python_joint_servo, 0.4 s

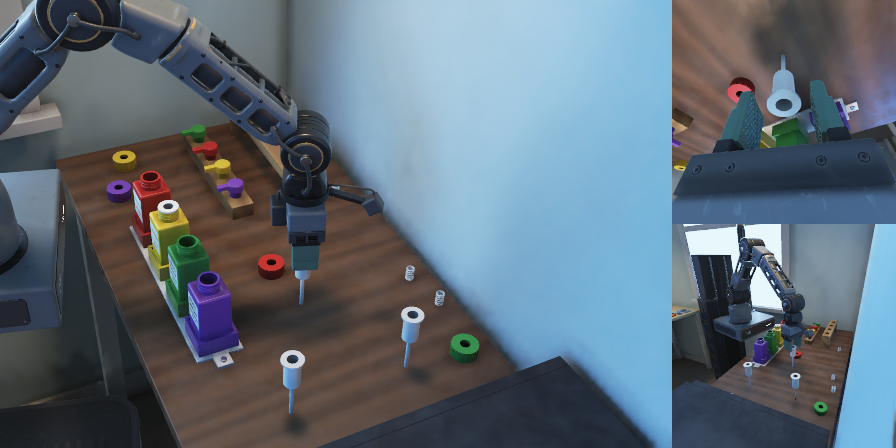R joints 10 36 96 0 48 -5, 540 -89 873, 0 0 -100, -9 -100 0, 50. Torso joints 458. Base. Camera 338 -1093 1728, 19 76 -62, 98 -21 5
arm.servo_j([0.182, 0.627, 1.673, -0.004, 0.837, -0.092])
arm.gripper.move(0.050)
torso.move(0.458)
base.move(0.000, 0.000, 0.000)

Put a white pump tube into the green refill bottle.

arm.servo_j([0.182, 0.627, 1.673, -0.004, 0.837, -0.084])
arm.gripper.move(0.026)
